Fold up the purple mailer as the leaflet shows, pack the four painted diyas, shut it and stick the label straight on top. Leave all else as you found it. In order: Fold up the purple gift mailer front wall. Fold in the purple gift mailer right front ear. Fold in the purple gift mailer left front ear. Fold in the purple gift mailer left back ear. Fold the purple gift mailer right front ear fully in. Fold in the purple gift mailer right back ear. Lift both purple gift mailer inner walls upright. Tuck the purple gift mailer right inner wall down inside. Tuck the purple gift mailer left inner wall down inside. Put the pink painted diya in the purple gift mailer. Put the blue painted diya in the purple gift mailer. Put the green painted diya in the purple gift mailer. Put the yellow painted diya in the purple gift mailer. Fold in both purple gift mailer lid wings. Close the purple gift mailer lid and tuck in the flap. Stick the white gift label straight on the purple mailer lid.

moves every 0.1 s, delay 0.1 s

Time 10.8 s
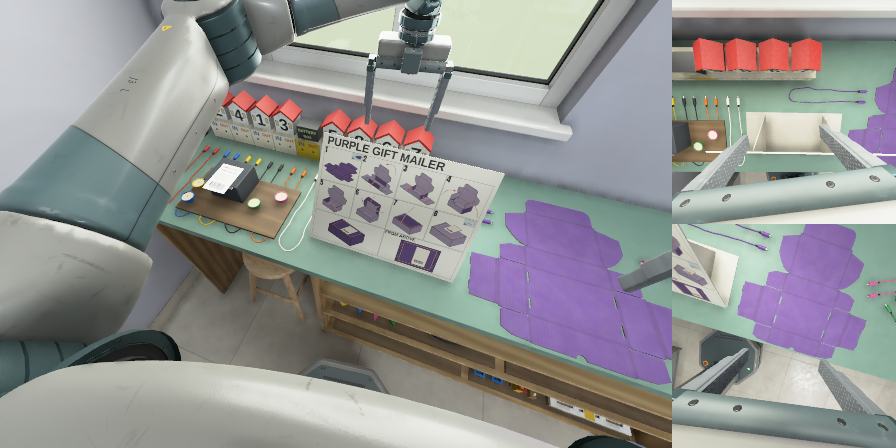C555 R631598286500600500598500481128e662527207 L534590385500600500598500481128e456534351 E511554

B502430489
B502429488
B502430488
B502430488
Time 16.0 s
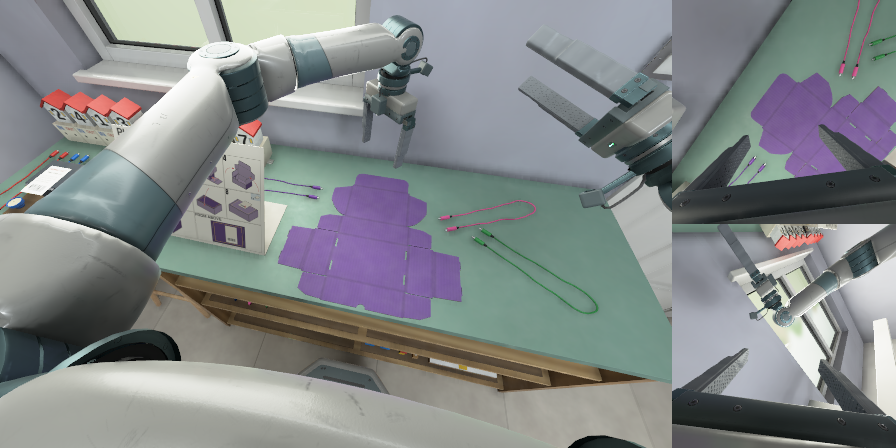C555 R571545357444485582451427453128e664566239 L529619395500600498555498417125e456551352 E511554

R485555519456509529500e492497538 L497515504500513500500
R480561512455509527500e491500539 L496515505500512499500
R475567501453509523500e488499541 L497515505500512499500
R471571490451510519500 L496514505500512500500
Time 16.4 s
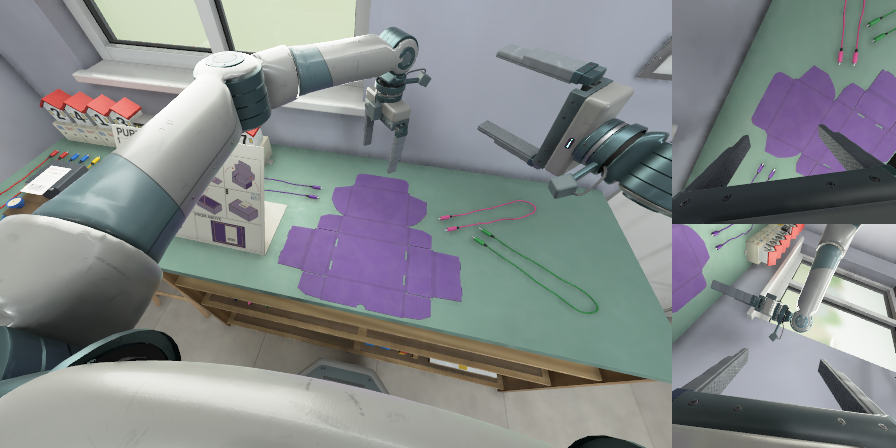C555 R567563366454512588481402503128e662564251 L529624397500600498542498409125e457554352 E511554

R470573476450511515500 L496514504500513500500
R471574463449512510500 L496515504500513500500
R476571449448513504500 L496515504501512499500
R482567438448513498500 L496515505501512499500
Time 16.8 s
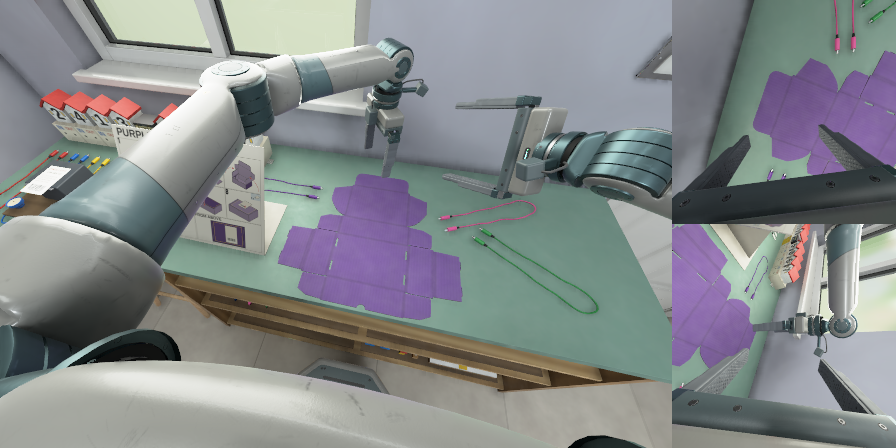C555 R557591358459557571506424565128e655563268 L528631399500600497526497403125e458558352 E511554

R491558426449514491500e478483546 L496514504500512500500
R502548418450514485500 L496515504500512500500
R515535411453514477500 L497515504500512500500
R520525413458513474500 L497515504500513500500
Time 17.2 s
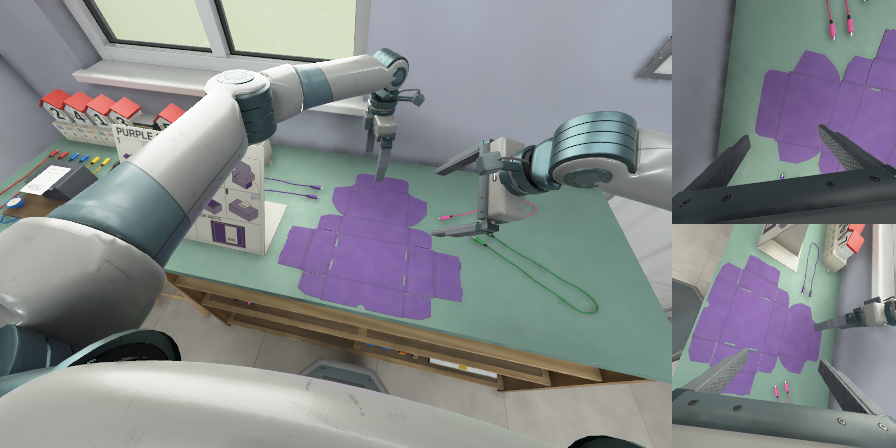C555 R555611333476592530515472595128e648557283 L527636401500600497511497401125e459561351 E511554

R496523439471508479500 L497514505500513500500
R465529469485504488500 L496514504500513500500
R440536492495501495500 L496515504500512499500
R430539500500500498496 L496516504500512499497e507506497
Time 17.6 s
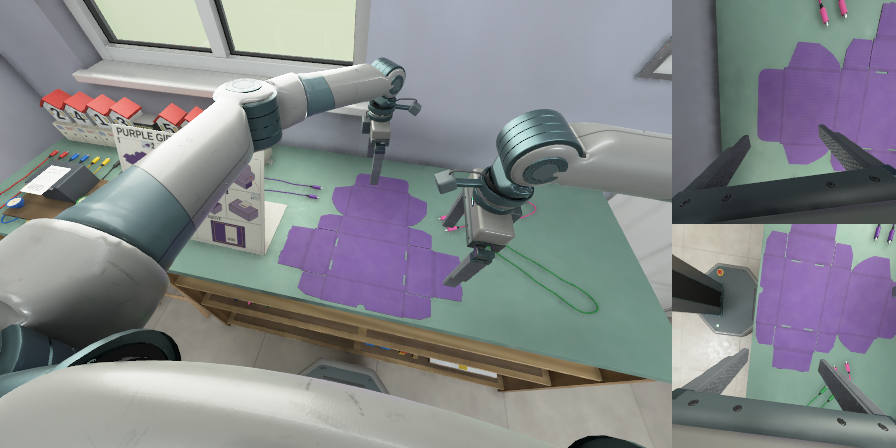C555 R555619314499600502521499598128e638557296 L526641403499600497498497400125e461564351 E511554

R428539501 L497517504500512499500
R428538500501500500496 L498516502501512500500
R429539500501500501500 L497517501501509500500
R431539501e433531527 L498517501
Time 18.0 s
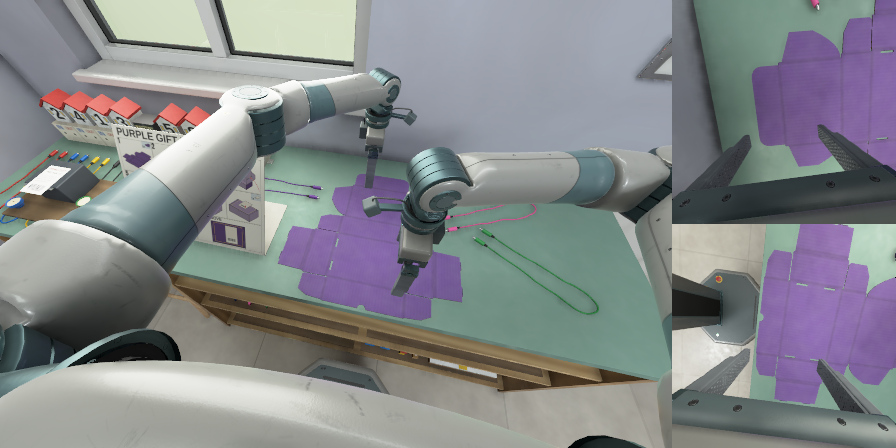C555 R528635314501600501521499598123e608571316 L526648404500600497481497402122e463567350 E511554

R438541500 L498518501
R449542500502500501500 L499517500
R467539500 L500514499
R483533500 L500511499
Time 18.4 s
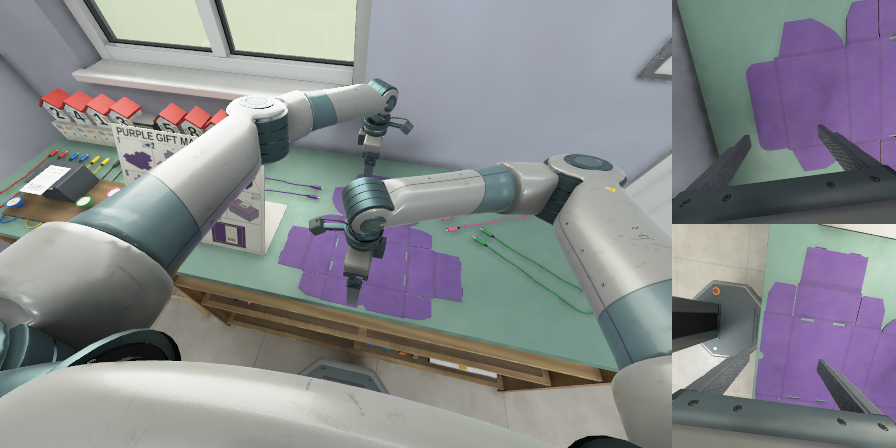C555 R508649314501600502521498598123e590581321 L525654405500600497479497402122e465571348 E511554

R495521500 L500506499
hold
hold
hold
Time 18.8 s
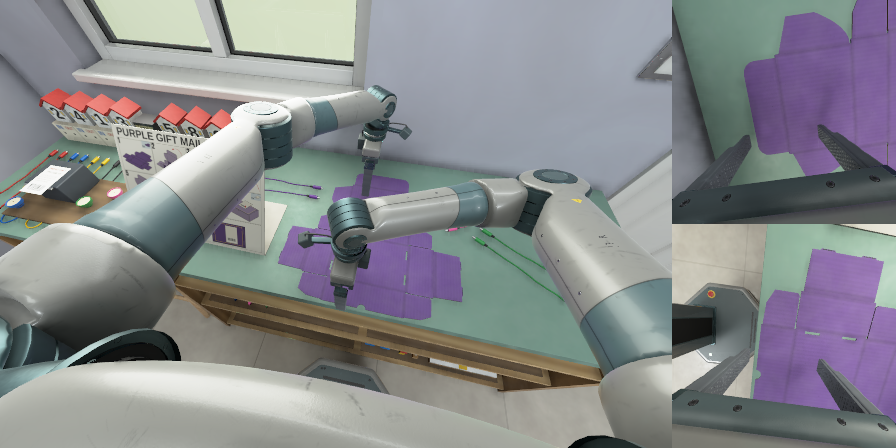C555 R506656314501600503521497598123e589585320 L525657405500600497479497402122e465572348 E511554

hold
hold
L499498498
L499497497
hold
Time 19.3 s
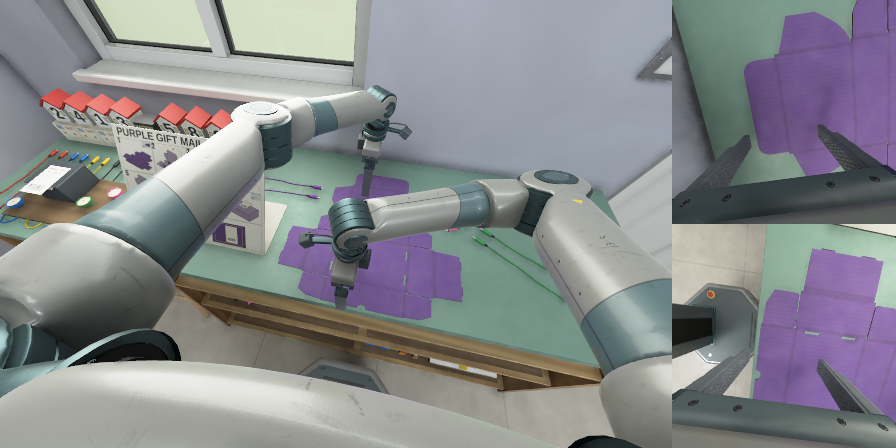C555 R506656314500600503521497598123e589585320 L525657405500600498479498402122e465572348 E511554

hold
R500499498
hold
hold
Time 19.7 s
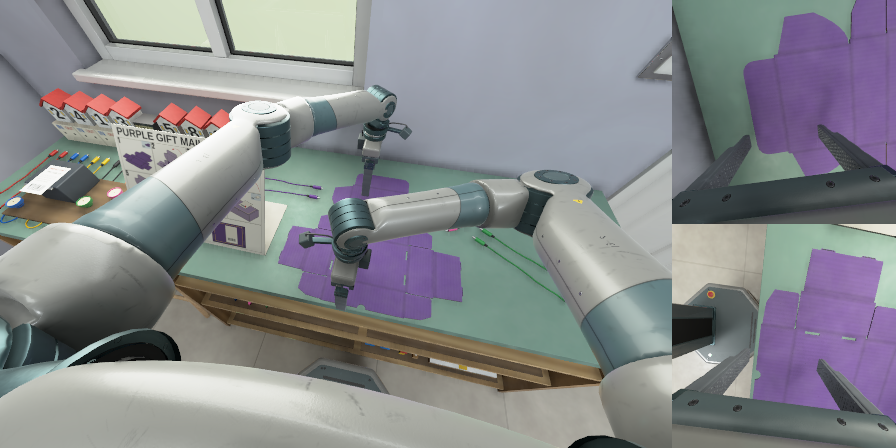C555 R506656314500600503521497598123e589585320 L525656405500600498479498402122e465572348 E511554

R499505501 L498504500
R499510502499500499500 L497510501
R499514502 L498514501
R499515501 L499515500
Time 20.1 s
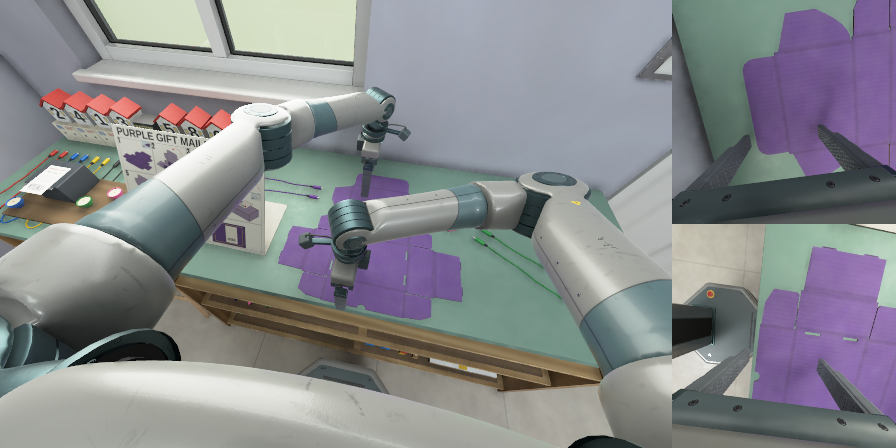C555 R505658314501600502521498598123e589586320 L525658405500600497479497402122e465572348 E511554

R499514500 L500514498
R500512499 L500512498
R500508500 L499507497
R500505501500500500483 L499505496500500500485
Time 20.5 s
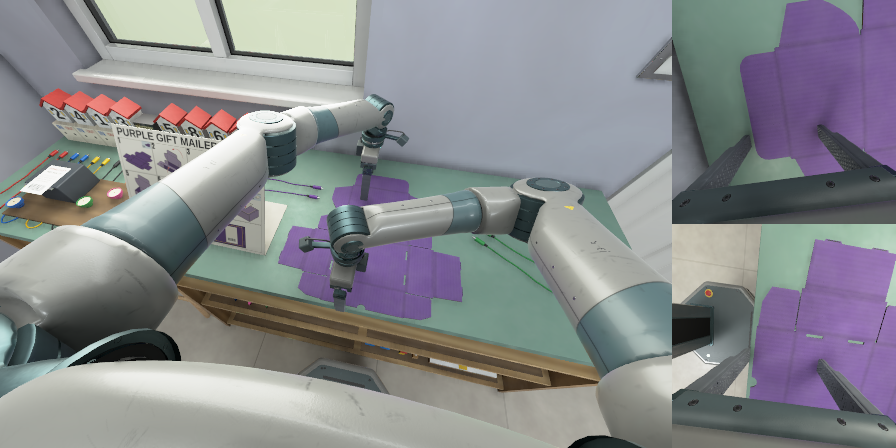C555 R505662315501600502521498598122e588589319 L525663406500600498479498402122e467575347 E511554

R501505502
L498505495
hold
hold
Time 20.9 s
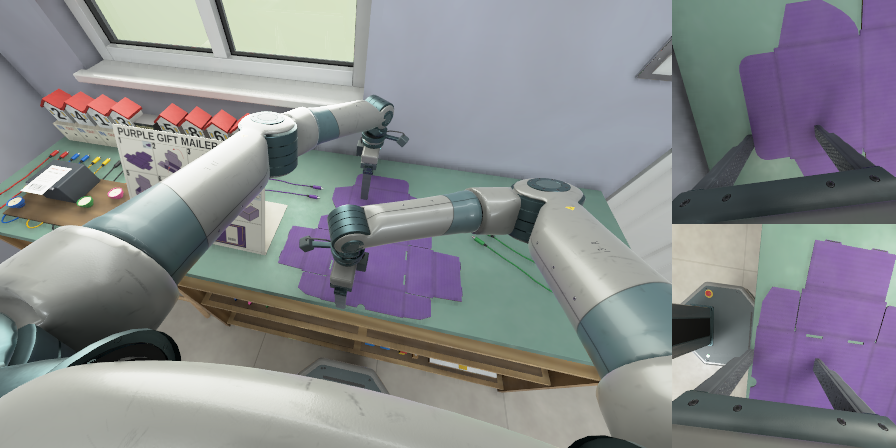C555 R505662315501600502521498598109e589589320 L525663406500600498479498402111e467576348 E511554

R501503503497500500500 L498503497503500500500
R502501503493500501505 L498501497506500499490
R502498503487500503500 L498498496511500498500
R502495504483500503490 L498496494514500497500e459493509
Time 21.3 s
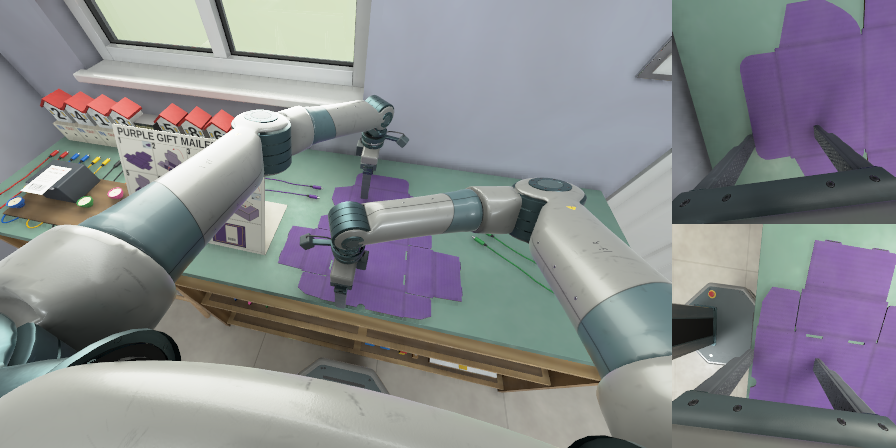C555 R505662315500600498521502598109e589589320 L525662406500600502479502402108e464575348 E511554

R502494506481500504500 L497495493516500497500
R502493507480500504500 L497494492517500496489
R503493508481500504500 L497495490517500496500
R503494508484501504491 L498495489513500497500
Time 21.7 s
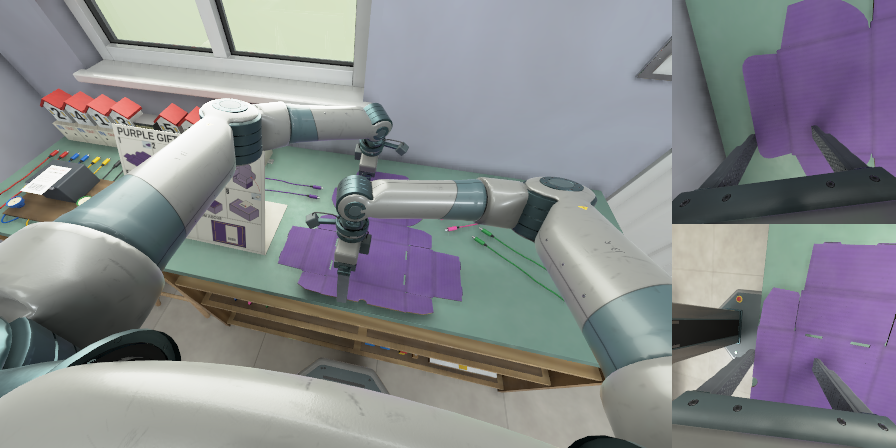C555 R505658316496597476520525595105e591588319 L525659406504597523480523405100e451572351 E511554

R501491502499501501500 L499493495500500500500
R499487494516501497500 L500489503485500503500
R498490490526500494506 L502491508477500505508
R498499490525500494500 L503498506477501505500
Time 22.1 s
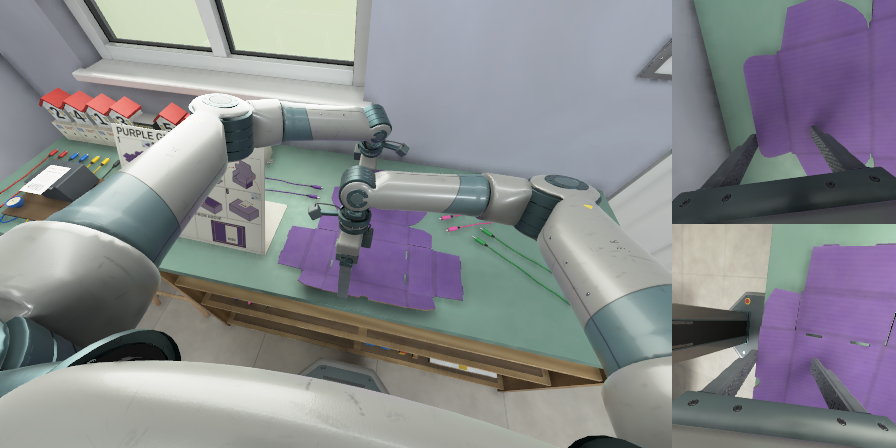C555 R505654315496598481521520596106e592585319 L524655406503598518480519404107e451569351 E511554

R499511491520500495500 L502509503480501504500
R499517497515500497500 L500516498485500503500
R500517503512500498500 L499517493489500502500
R502507508e498498501 L498506489494500502500
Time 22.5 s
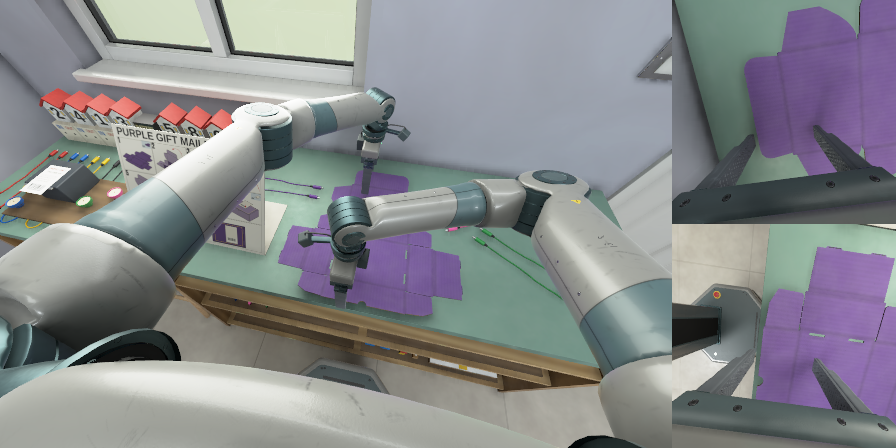C555 R505658313501600500521500598106e589585320 L525659407500600499479499402107e465572348 E511554

R503494510504500499500 L496494487497500501500
R503481513 L496482486
R503476516 L495478483e477487508
R504477521 L495480479
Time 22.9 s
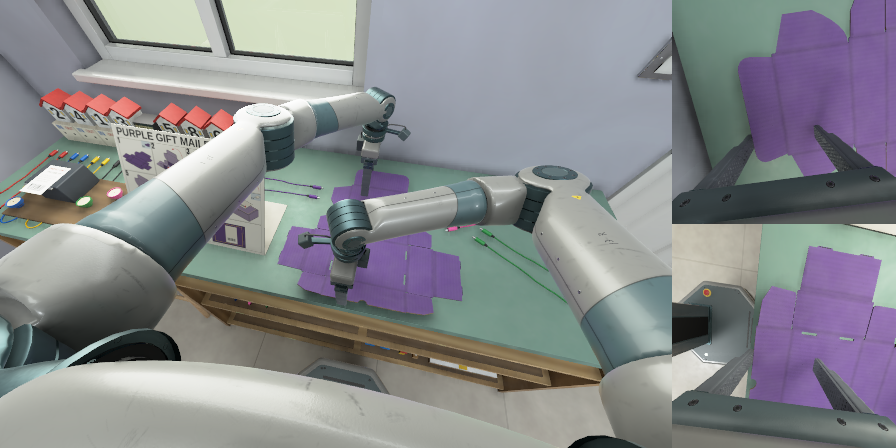C555 R506657316501600504521496598108e588583321 L524657404499600495479495402109e466573348 E511554

R506481525 L494484476
R507487529 L494490473
R508493532502501500507 L493496471
R508497531 L494500472499500500500
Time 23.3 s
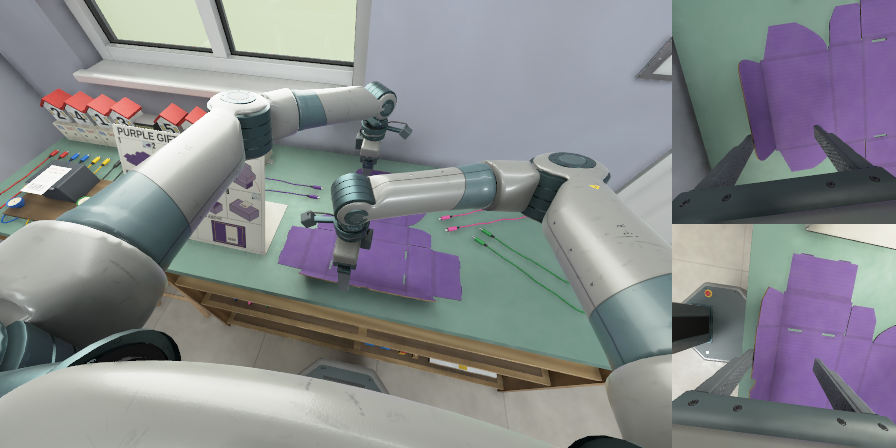C555 R508650325501600504521496598107e591577323 L523651396499600497479496402108e454568351 E511554

R506497526 L494500475501500500500
R505497523503500499500 L495499477500500500500
R505499521505500499500 L495499480
R504500518507500498500 L497500485496500501500
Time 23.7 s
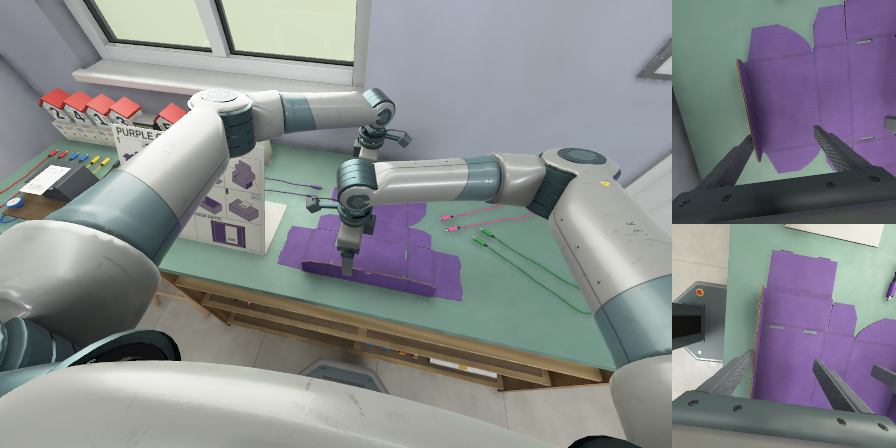C555 R509650332501600505521495598107e592575322 L521651389499600498479498402108e448568351 E511554

R503500513508500498500 L498500492495500501500
R503501511509500498500 L500499496495500501500
R503503511508500498500 L500498498496500501500
R503506512507500499500 L500498497497500501500
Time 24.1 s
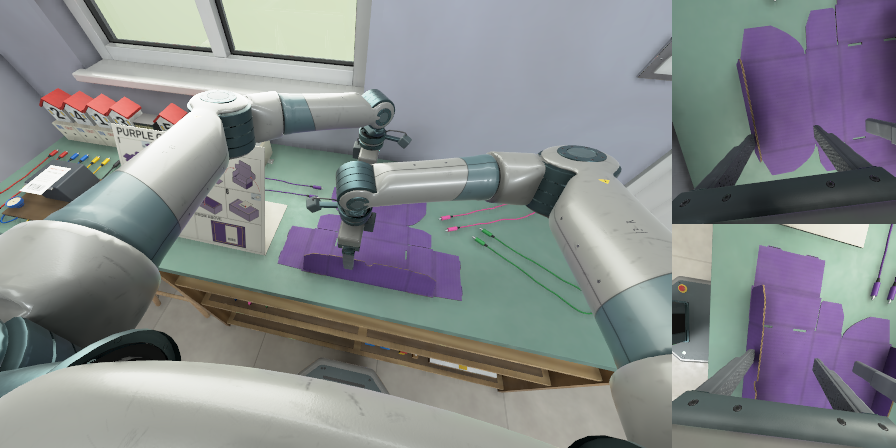C555 R510650337503599514521486597107e592575323 L521651387499600494479494402107e447568351 E511554

R503508511
R502507508
R502504504 L500499499
R500497495499501500500 L502499507501500500500
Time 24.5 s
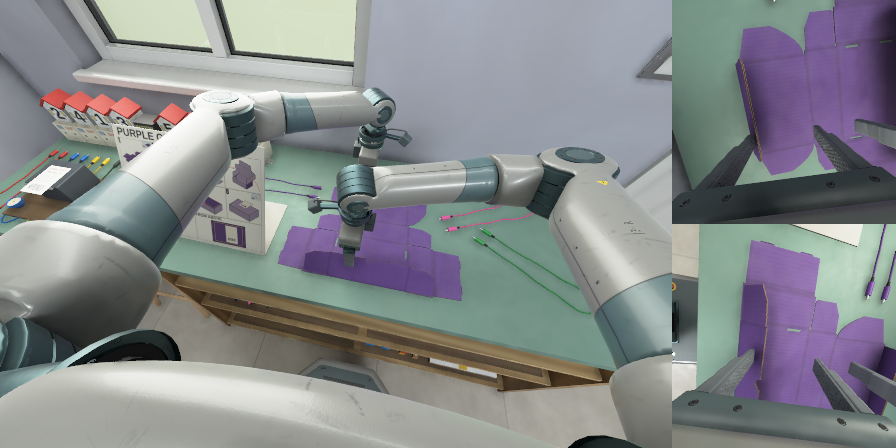C555 R511652340504599516520483597107e592575323 L521651387498600492479492403107e449569352 E511554

R497489483495501501500 L504498517503500499500e512496500
R494485472493500501500 L505498524
R492484464495500501500 L506497526
R493480469 L505489522501500500500
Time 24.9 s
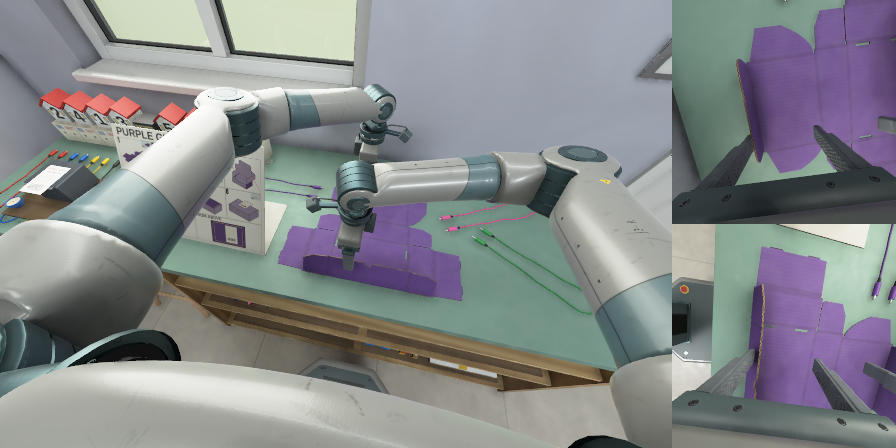C555 R509648332503599510521489597106e591574322 L522650394499600494479494402107e453567351 E511554

R496474477500500500488 L504478517
R503469486499505500500 L501466502501495500500
R512469489497512501473e512482499 L497461486501488500500
R521476489494523502500 L493467472502477501500
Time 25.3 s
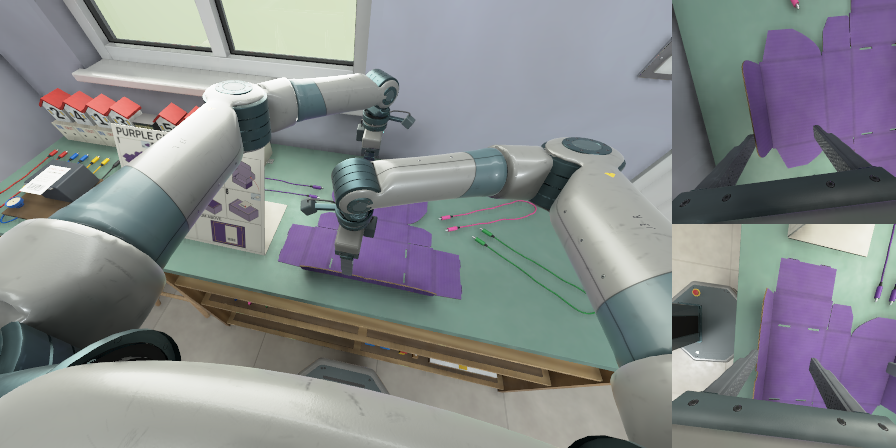C555 R509640326503599510524490597080e591572323 L523643397499600495482494402107e456564351 E511554

R529486486492531502478 L491479463502467501500
R534494484491536502500 L490491458501460501500e468495502
R536498484491537502479 L488499455500457500493e468499501
R536500484492537502500 L483507453500456500500
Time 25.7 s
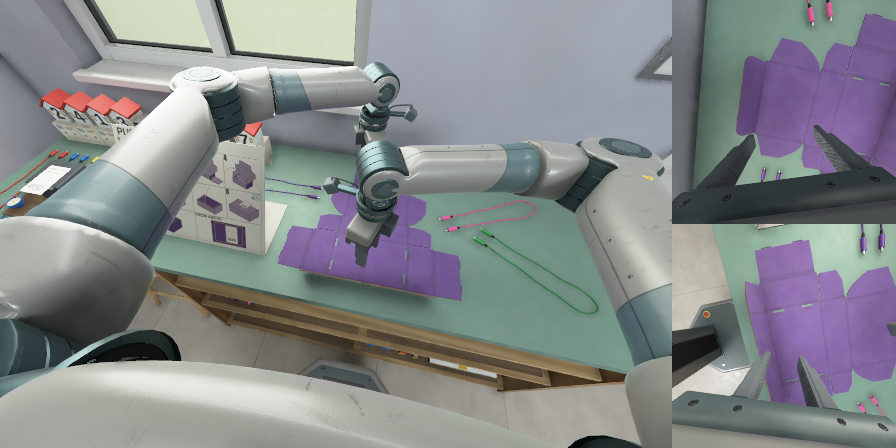C555 R519635322502600500557499582036e600570321 L520636385500600497520497402103e445560353 E511554

R535501483492537502492 L477515450500456501494
R535501483492537502500 L472523447500456501500
R534502484491538502491 L469528445500456501494
R535502485491538502500 L468529444500456500500
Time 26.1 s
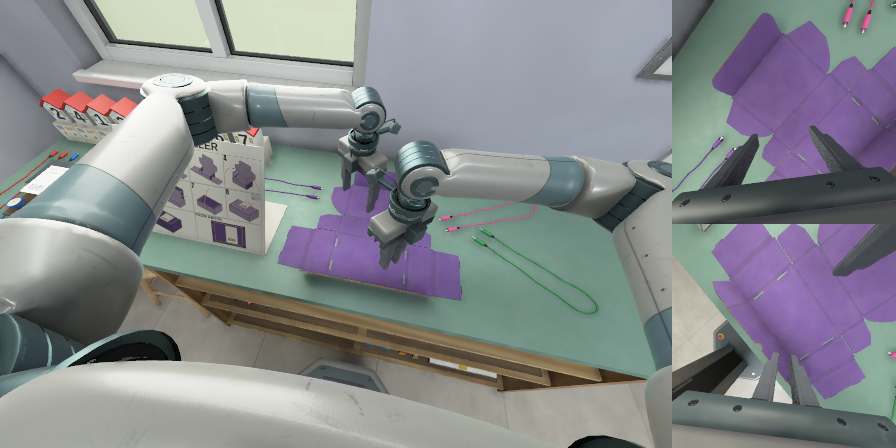C555 R531636317497600491587507549011e615573312 L513642368500600499567499425087e432562352 E511554

R534503485491537502496 L468530445500457500497e467523491
R533503485492536502500 L471533451500462501500
R531503486492534502495 L476537460500468501500
R527503488493529502500 L485538473500479501500
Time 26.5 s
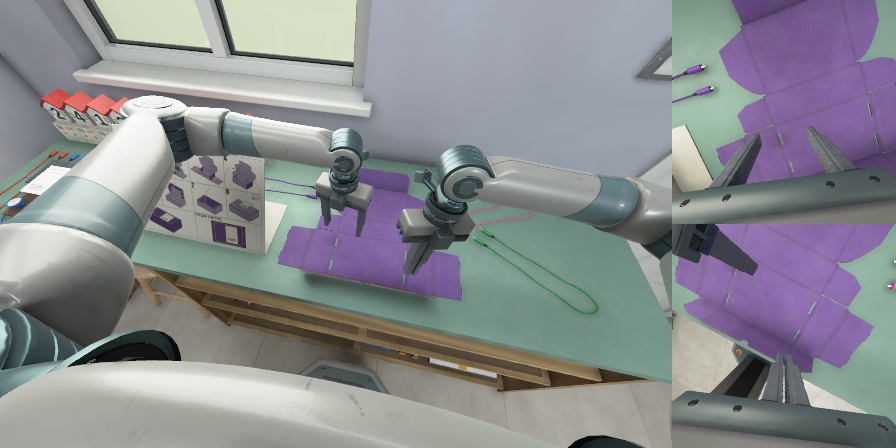C555 R543637312488598484599513506000e630576300 L502653351500600500594500466084e419570349 E511554

R520502491495522501500 L492535486
R512501494497514501500 L497524495
hold
hold
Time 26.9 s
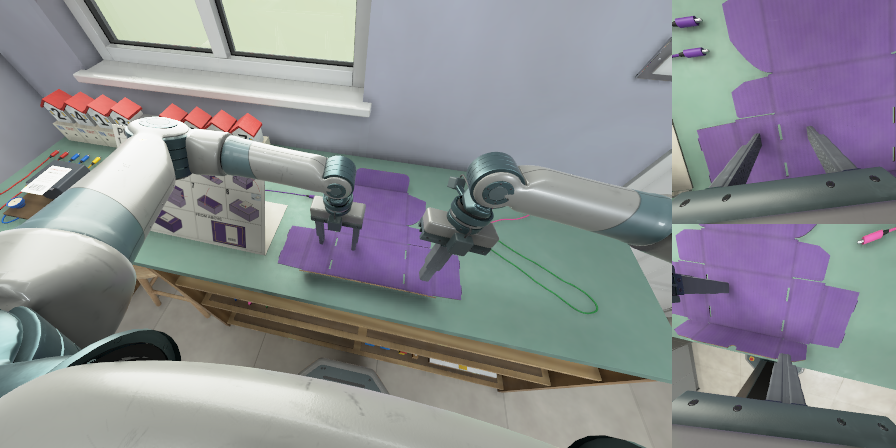C555 R550638310482597482597514480000e639577290 L500662346500600500598500479084e416578347 E511554

hold
hold
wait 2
L499507495
L499507490
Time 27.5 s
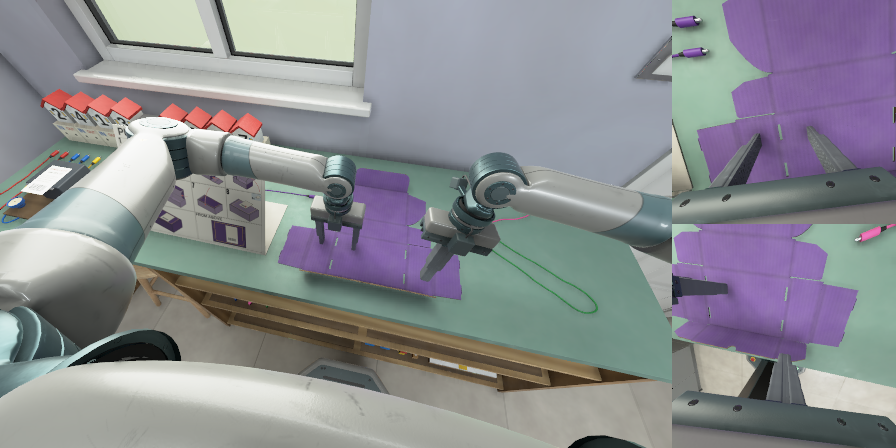C555 R550638310482597482597514479000e640577290 L500662346500600500598500479084e417578347 E511554

L499507481
L499507471499500500500
L500507462e504510498
L500507458e506509499
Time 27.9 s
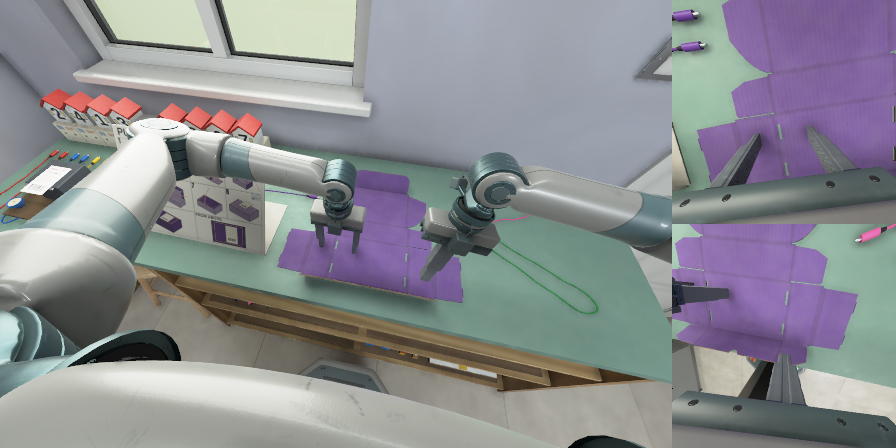C555 R550638310482597482597514479000e640577289 L500662342500600501598500479084e417579346 E511554

L500507458
L499507461
L500507470
L500507476
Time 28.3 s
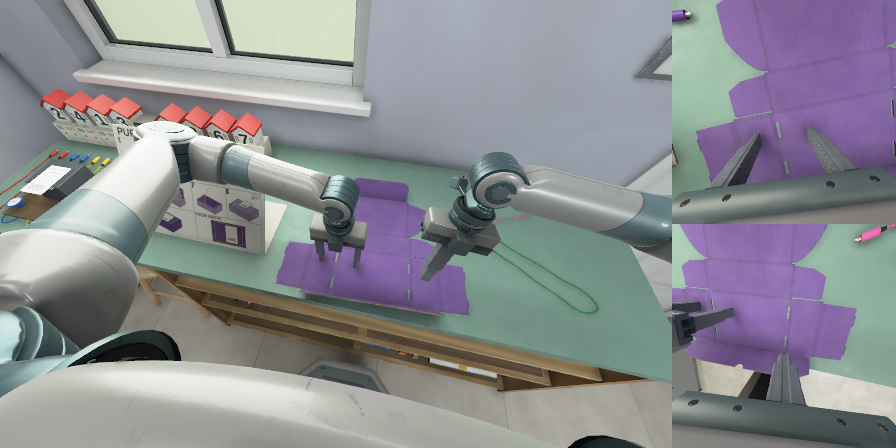C555 R550638310482597482597514479000e640577289 L501662330500600501598500479084e419581347 E511554

hold
L499507490
hold
hold
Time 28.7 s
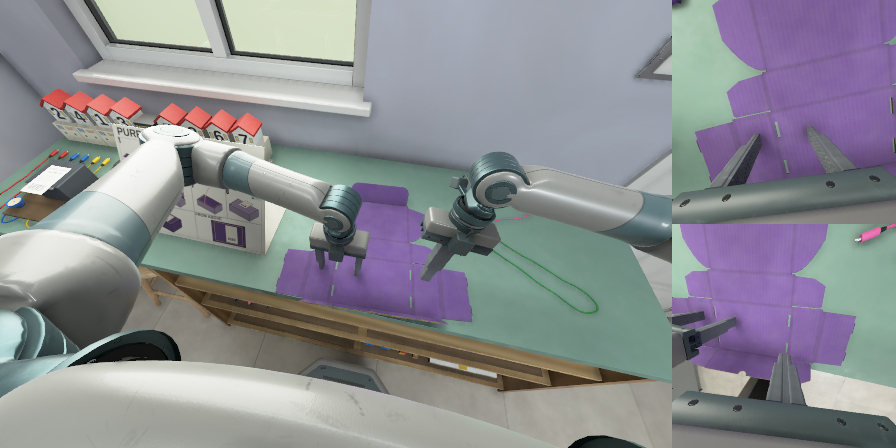C555 R550638310482597482597514479000e640577289 L501662326500600501598500479084e420582346 E511554

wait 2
L499507496 B499500500
L498507498 B498499500
L498507500 B496499500
L498507502 B495499500
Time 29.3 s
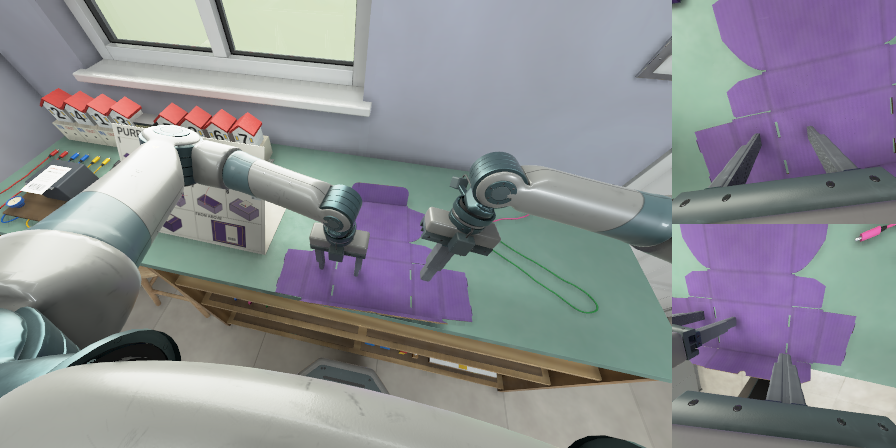C555 R550638310482597482597514479000e640577289 L501662326500600501598500479084e420582346 E511554

L498507504 B493498500
L498507505 B491498500
L498507507 B489497500
L498507508 B489497500
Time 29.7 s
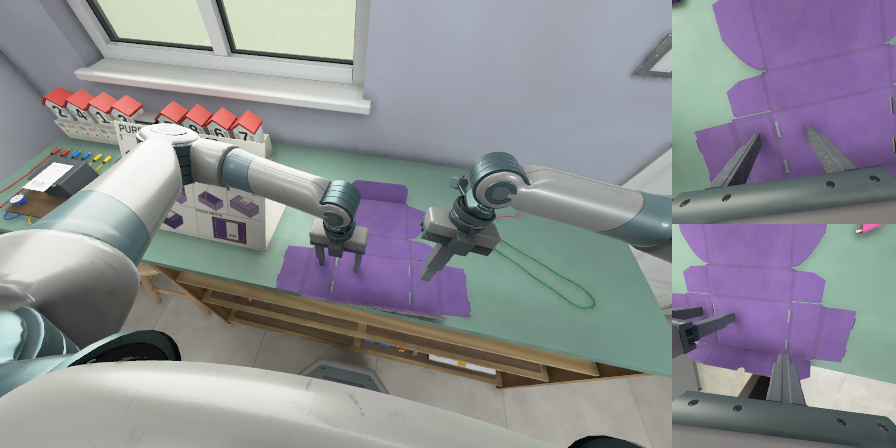C555 R550638310482597482597514479000e640577290 L501662329500600501598500479084e419581347 E511554

L498507510 B488497500
L498507512 B487497500
L498507514 B485496500
L497507515 B485496500
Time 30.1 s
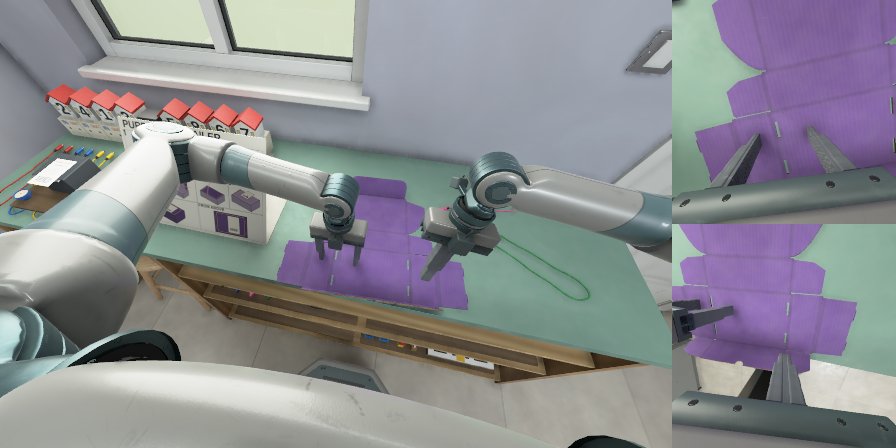C555 R550638310482597482597514479000e640577289 L500662335500600501598500479084e418580346 E511554

L498507516 B484496500
L497507516 B484496500
L497507517 B483495500
L497507517 B483495500
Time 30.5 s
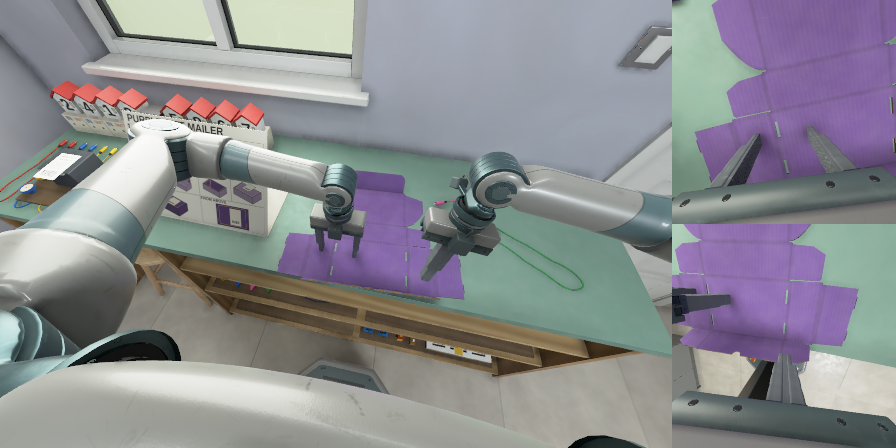C555 R550638310482597482597514479000e640577289 L500662342500600501598500479084e417579347 E511554

L498507517e499499500 B483496500
L498507517e501497501 B483496500
L498507516e502498501 B484496500
L498507516 B484496500
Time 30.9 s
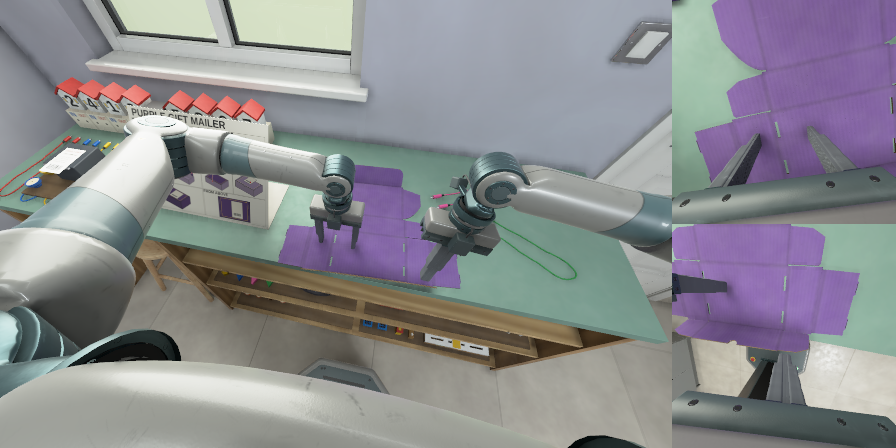C555 R550638310482597482597514479000e640577290 L500662348500600501598500479084e416578348 E511554

L498507515 B485496500
L498507514 B486496500
L498507513 B487496500
L498507512 B488497500
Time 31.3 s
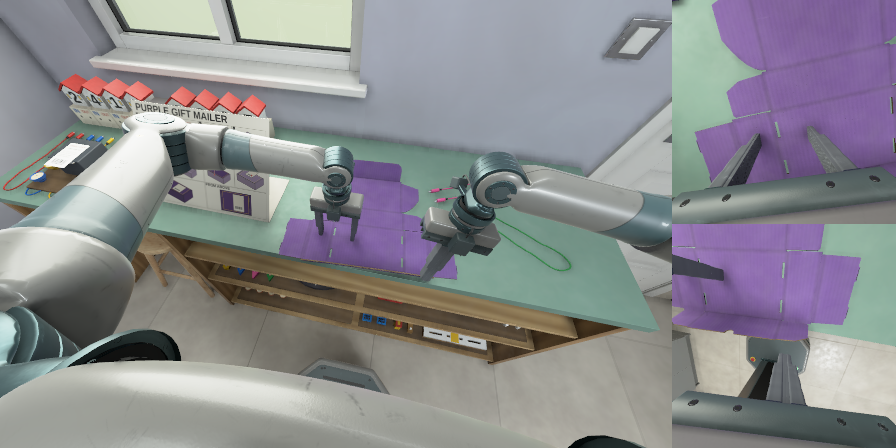C555 R550638310482597482597514479000e640577290 L499662355500600501598500479084e416576348 E511554

L498507511 B489497500
L498507509 B490498500
L498507508 B491498500
L498507506 B493499500
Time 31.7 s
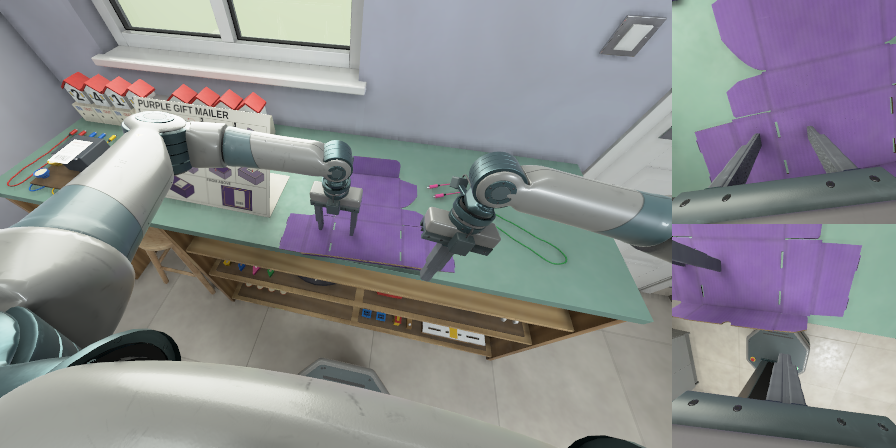C555 R550638310482597482597514479000e640577290 L499662360500600501598500479084e416576348 E511554

L498507504 B495499501
L498507502 B497499501
L498507501
hold
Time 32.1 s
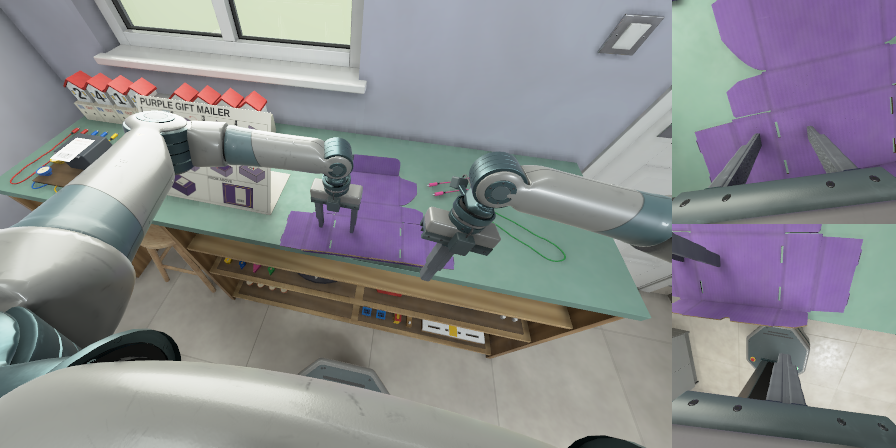C555 R550638310482597482597514479000e640577290 L499662361500600500598500479084e417576348 E511554

hold
R502516503502498499500 L499500500500500500500
R504533506503497499500
R506547508505496499500
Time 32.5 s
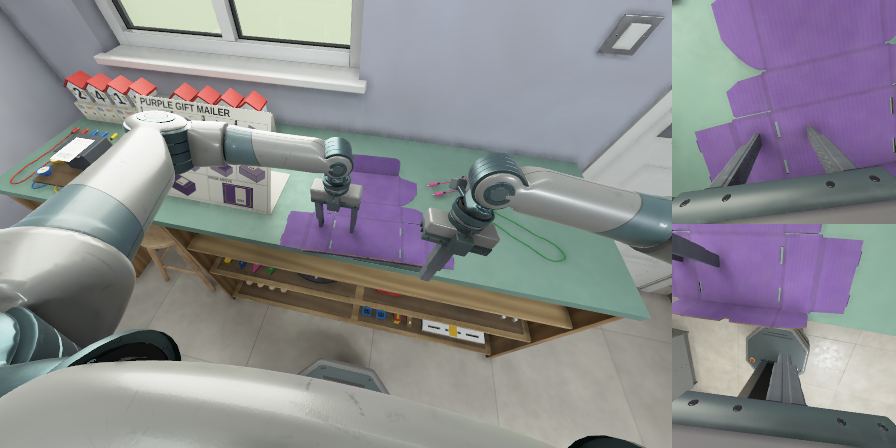C555 R550640311482597483597514480000e640577289 L499662361500600500598500479084e417576348 E511554

R507547510505496499500
R508539519505497499500
R508527530504499499500
R511513538507500501500
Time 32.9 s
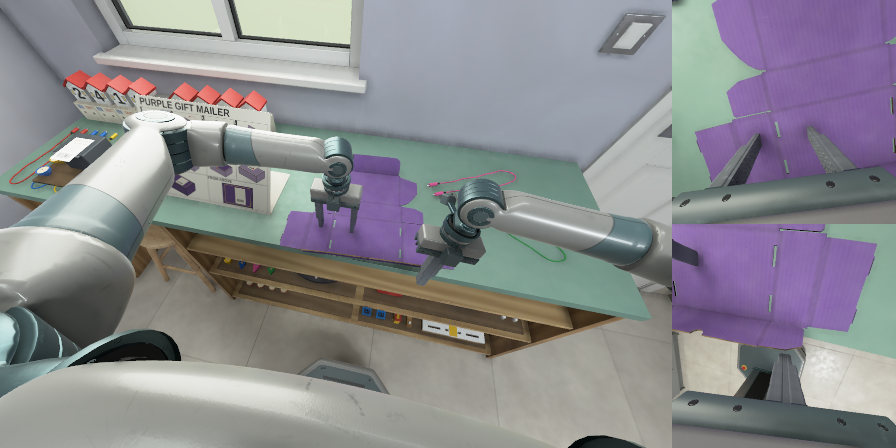C555 R553655316484598487598514485000e639585286 L499662361500600500598500479084e417576348 E511554

R513502540510501504500
R507493543513502506500
R495489544513503508500e502496499 L500500499
R477489539510502509500
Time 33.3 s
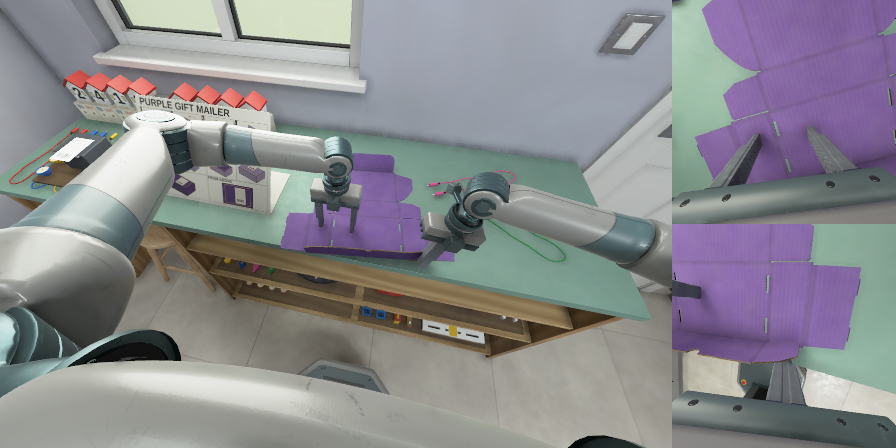C555 R556657330479598498597520486000e640585284 L499662361500600500598500479084e417575347 E511554

R464493529506501510500
R458500514503500509500
R461505502502500507500
R465509492
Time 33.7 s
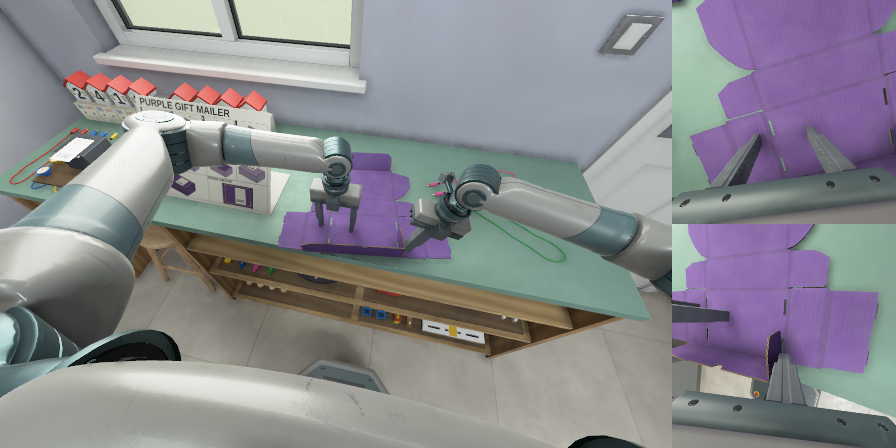C555 R545655339469595504594531486000e637587288 L499662361500600500598500479084e417576347 E511554

R472511486
R481509487500500501500
R492504494
R506500508
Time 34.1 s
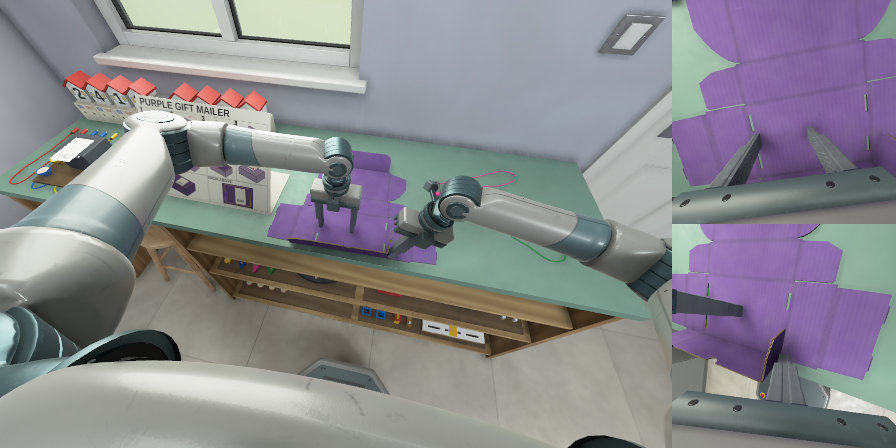C555 R536659335466594505593534486000e633592290 L499662361500600500598500479085e417576347 E511554

R517498521500500499500
R526498539499500494500
R533499550498500489500
R547499554498500484500e484477529
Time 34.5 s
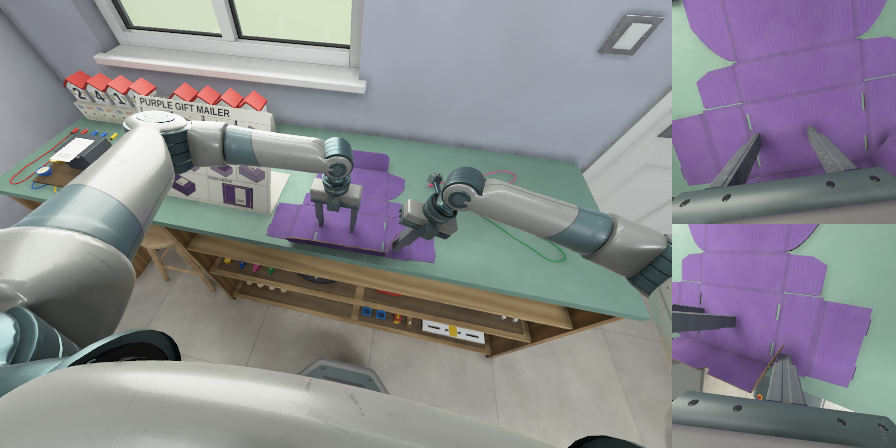C555 R542659344470595504594531486000e632591291 L499662361500600500598500479084e417576348 E511554

R562499550498500481500e489474524
R572501548497501479500e488475523
R571506546497501479500e482481524
R549511533498500484500
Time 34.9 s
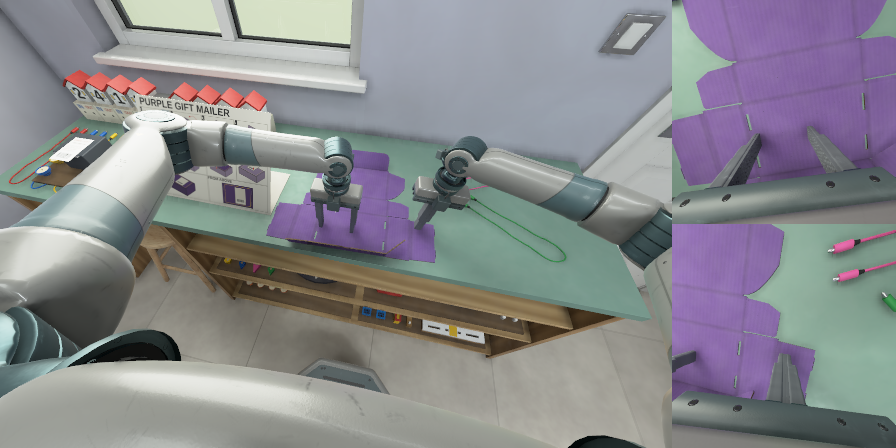C555 R566659364494600500599506485000e626581301 L499662361500600500598500479084e417575347 E511554

R523514517
R497510505
R485505502
R483498502
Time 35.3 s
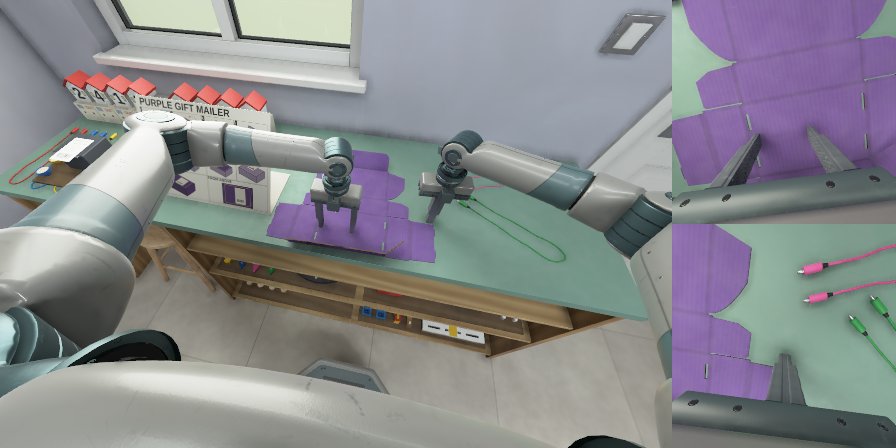C555 R571663369501600499599499486000e623581304 L499662361500600500598500479085e417576347 E511554

R488494501
R494488500
R496481500
R493478500
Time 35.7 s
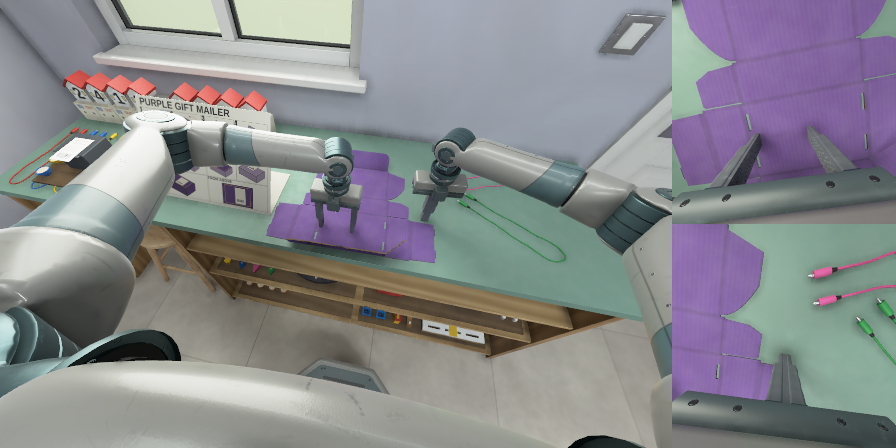C555 R567661369502600500599498486000e621580305 L499662361500600500598500479084e417576347 E511554

R493478500
R506488498
R521501496
R523518495
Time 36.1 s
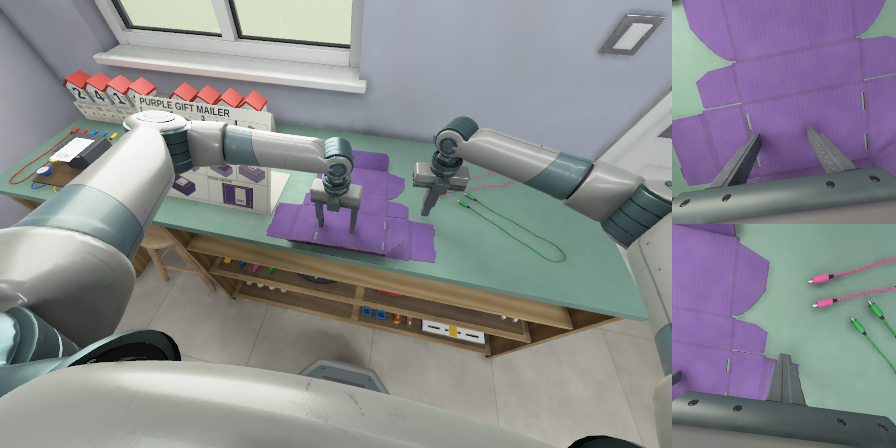C555 R567655369502600500599498486000e621578306 L499662361500600500598500479084e417576347 E511554

R512528497500500502500
R495523500501500503500
R486510501e493505504
R484493502501500503500
